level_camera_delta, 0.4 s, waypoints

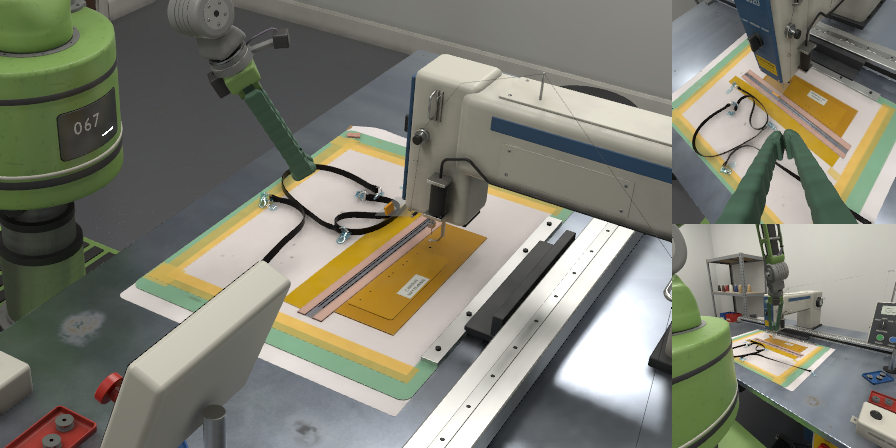R -25 904 1636, 48 87 14, 24 2 -97, 0. Camera 1898, 2 53 85, 100 -4 0

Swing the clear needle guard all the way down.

R576542557508535499500
